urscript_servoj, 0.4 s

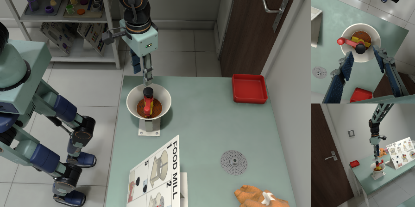R joints -7 17 -7 104 3 60 138, 485 14 261, -1 1 -100, -66 75 1, 50. Torso joints 383. Camera 614 -530 888, -9 57 -82, 99 14 -2
servoj([-0.1241, 0.3012, -0.1199, 1.8101, 0.0521, 1.0415, 2.4004])
rq_move(162)
set_torso([0.383])

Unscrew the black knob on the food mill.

servoj([-0.1399, 0.3298, -0.1377, 1.8308, 0.0640, 0.9944, 2.3917])
